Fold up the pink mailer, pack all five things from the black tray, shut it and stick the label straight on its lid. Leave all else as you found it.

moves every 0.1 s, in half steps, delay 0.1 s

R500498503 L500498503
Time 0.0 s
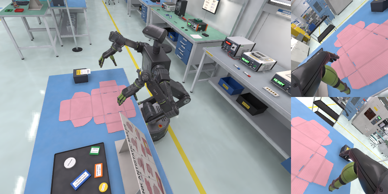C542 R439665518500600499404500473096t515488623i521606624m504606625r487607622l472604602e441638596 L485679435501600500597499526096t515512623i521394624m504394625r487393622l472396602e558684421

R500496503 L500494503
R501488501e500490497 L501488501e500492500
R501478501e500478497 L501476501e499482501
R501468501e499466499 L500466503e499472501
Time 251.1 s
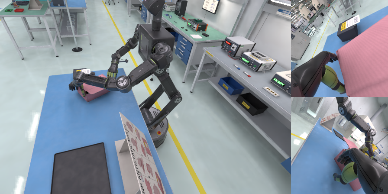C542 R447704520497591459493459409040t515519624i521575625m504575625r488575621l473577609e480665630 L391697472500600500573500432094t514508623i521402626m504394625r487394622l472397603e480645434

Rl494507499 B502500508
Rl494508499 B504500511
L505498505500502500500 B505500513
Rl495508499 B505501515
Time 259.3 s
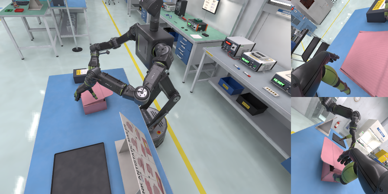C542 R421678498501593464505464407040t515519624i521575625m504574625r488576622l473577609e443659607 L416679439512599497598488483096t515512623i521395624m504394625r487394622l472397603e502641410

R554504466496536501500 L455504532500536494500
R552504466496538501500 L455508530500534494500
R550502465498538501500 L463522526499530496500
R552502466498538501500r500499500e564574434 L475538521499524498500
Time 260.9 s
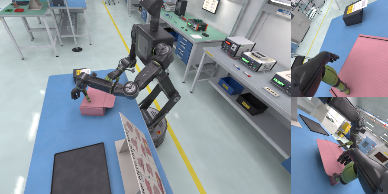C542 R449688479474591469441459430039t515520624i521575625m504574625r488575622l473577609e482689580 L405692448514599492585484450096t515513623i521395624m504394625r487394622l472397603e491644420

Rt501499501
hold
hold
hold
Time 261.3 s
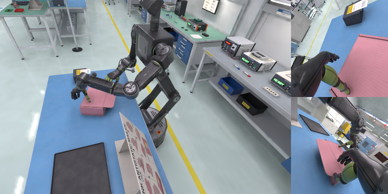C542 R449689479474591469441460430039t515520625i521575625m504574625r488575622l473577609e482689580 L405692448514599492585484450096t515513623i521395624m504394625r487394622l472397603e491644420

R501476511 L499474502
R497454522 L499448502e495474490
R489446534500490500500t500499500 L502430501500498500500e494464486
R481452542502480501500 L508426496500496500500
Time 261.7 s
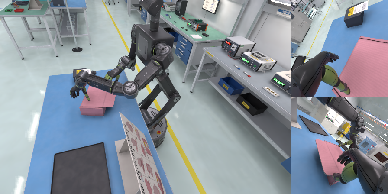C542 R449683482474591469442460429040t516519625i521575625m504574625r488575622l473577609e478688581 L405686448514599492585484451096t515513623i521395624m504394625r487394622l472397603e490639418

R469472545504472499500t499500499 L519438479501486504500
R464494543504466499500 L529462459502476507500
R463504539502464499500 L537486449501470509500
R463508539503464497500 L540498443503468509500
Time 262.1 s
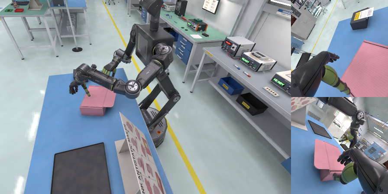C542 R442678491482592466460462417040t515519624i521575625m504574625r488575622l473577609e463679596 L409675442511599494592488462096t515513623i521395624m504394625r487394622l472397603e498638411

R464508537503464497500 L542504444503468509500
R463508539503464497500 L540506443501468509500
R464510537503464497500 L540508445501468509500
R464514535502464499500 L540510445501468509500
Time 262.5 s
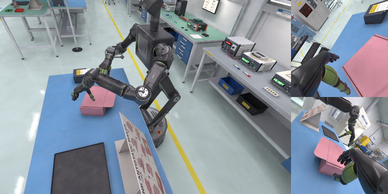C542 R434681499493594466483465408040t515519624i521575625m504574625r488575622l473577609e451663611 L418676430505600498599495485096t515513623i521395624m504394625r487394622l472397603e512640404

R473530527501468498500 L533524454502472507500
R484550518501472498500 L526542462503478505500
R498564506501476498500 L517554480
R505566497500480500500 L506560494499496502500
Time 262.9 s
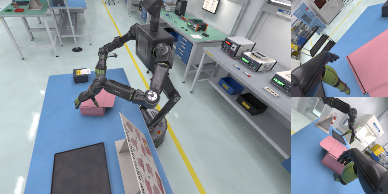C542 R429687504500594466503466406040t515519624i521575625m504574625r488575622l473577609e448658614 L423682421500600500600500503096t515513623i521395624m504394625r487394622l472397603e521642402

R508564494500484500500 L502564501
R507554490500486500500 L501558502
R505532483 L503538511
R503510478 L502516521
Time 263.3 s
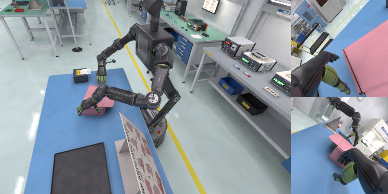C542 R430702502506594466515466407040t515519624i521575625m504574625r488575622l473577609e449663609 L424696420500600500600500505096t515513623i521395624m504394625r487394622l472397603e523648404

R501500475 L501504525
R503498478 L503500524
R502498488 L502498515
Le494494498
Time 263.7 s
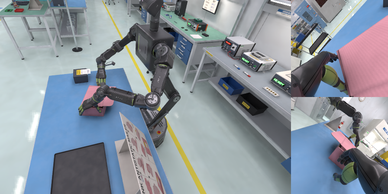C542 R430703497506594466516466407039t515519624i521575625m504572625r488574622l473577609e448665605 L424697425500600500600500505096t512512623i521395624m504394625r487394622l472397603e522649405

R502498499 Lt504500500
Rm499503500 Lt505500501
Rm499504500r499501500 Lt506500501
Lt507499501i502499500
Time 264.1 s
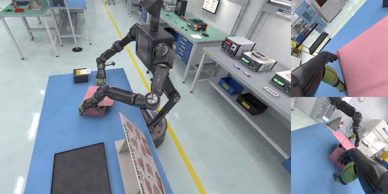C542 R430703497505594466516466407039t515519624i521575625m504572625r488574622l473577609e448665605 L424698425500600500600500505096t512512623i520395624m504394625r487394622l472397603e522648404

R499498498500498500500m500505501 L501498509
R487498502500492500500m500506501r500502500 L505498512500494500500t507500501
R472498508502486501500 L505498518500488500500t508501500
R460498513502482501500m499506501 L507498523500482500500
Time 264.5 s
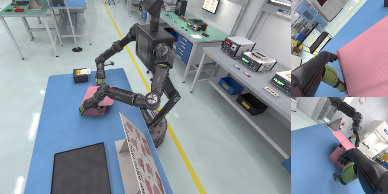C542 R427703498507594466521466408039t515519624i521575625m504573625r487575622l473577609e447664604 L425697425500600500600500509096t513511623i521394624m504394625r487394622l472397603e522649405

R456496514502480501500 L509498526500478500500t509502500i502499500
R454496513502478501500 L510498528500476500500
R453496511500476500500 L511498531500476500500t508502500
R451496510500476500500m500505500 L511498533500476500500
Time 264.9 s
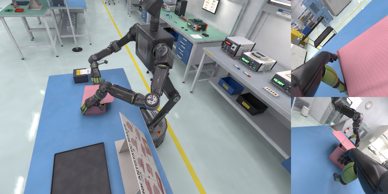C542 R417703502512594468535466413040t515519624i521575625m504574625r487575622l473577609e442663599 L427697429500600500597500526096t513512623i521394624m504394625r487394622l472397603e522652406

R452496506502476501500m500506500 L508498534500476500500t509501500
R456496505502478501500 L506498533500478500500
R463494503502480501500 L507498531500480500500t510501500
R470494501502482501500 L506498529500484500500
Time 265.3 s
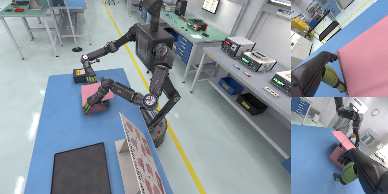C542 R408703504518594470548465420039t515519624i521575625m504573625r487575622l473577609e436660589 L429697434500600500591500541096t514513623i521394624m504394625r487394622l472397603e520655409

R480494498502486501500 L505498525500486500500t510500500
R491496495m499507501r500501500
L500498513
Lt510501500
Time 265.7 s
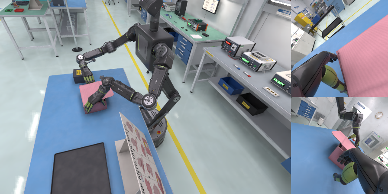C542 R404703505520594472553466422039t515519624i521575625m504573625r487575622l473577609e433658585 L429697436500600499589500546096t515512623i521394624m504394625r487394622l472397603e519657410

Lt511501500
R506494495 Lt510501500i501499500
R502492501500498500500m499508501 L501498502
R498490508 L504498495
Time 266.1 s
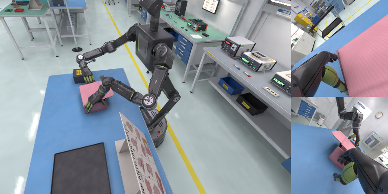C542 R404703505520594472553465423040t515519624i521575625m504574625r487575621l473577609e433658585 L430697436500600500589500546096t516513623i522394624m504394625r487394622l472397603e519656410

R494490513m500507501 L506498487i500499500
R493486515501500502500r500499500 L507492485500500500500i499500500
R499468510503504503500m501501500e492482519 L506470487501508498500t501499500
R503446505505508504500m500495499 L503444490501518496500t494499500
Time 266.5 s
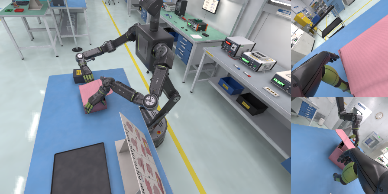C542 R403699507519594472553467422043t515519624i521575625m504581626r487575622l473577609e432656588 L431695433501600500590499544096t524513623i521394624m504394625r487394622l472397603e521654408

R505426504507510504500m500494499 L500426494501526496500t491499500
R510416503509512505500 L497420497502530494500
R517414499509516505500 L488436507502534494500
R525420493507522504500 L475458513502536494500
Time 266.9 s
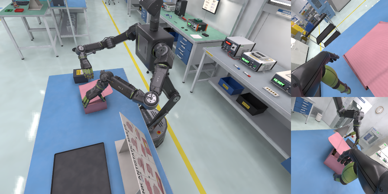C542 R404682507512597477546474415040t515519624i521575625m504575625r487575622l473577609e431650595 L429680432505600500597495523096t516512623i521394624m504394625r487394622l472397603e519647404

R540444487506530502500 L464480522500536494500
R554468481504534501500 L456494528500536494500
R563486478504536499500 L453500530500536494500
R566494476502538499500 L453502530500536494500
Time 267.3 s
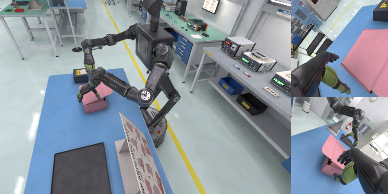C542 R414674504505598479524478405040t515519624i521575625m504575625r487575622l473577609e433648603 L420678438510599498599490495096t515512623i521394624m504394625r487394622l472397603e508644408

R566498474500536500500 L455504530500536494500
R565496474500536500500 L455506530499538496500
R561498471500536500500 L453504530497538495500
R556500469500536500500 L455506530497536495500
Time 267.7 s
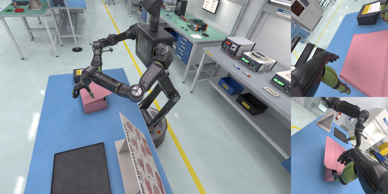C542 R427674498499598479498479402040t515519624i521575625m504575625r487575622l473577609e436651604 L410680444514599494593485468096t515512623i521394624m504394625r487394622l472397603e496642415

R554502468500536500500 L462520528499530496500
R548502467499538502500 L470538522499524496500
R546502466498538501500 L488544513501516498500
R542502465497536503500 L504542507
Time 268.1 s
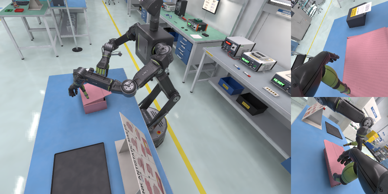C542 R437675491493597479471478407040t515519624i521575625m504575625r487575622l473577609e438660594 L403687449516598491585481451096t515512623i521394624m504394625r487394622l472397603e488642422

R543504463497536503500 L515534505501500504500
R540504464497536503500 L519520506e518512489
R532502472498530501500e522534436 L515506505
R523500480498522501500e515520452
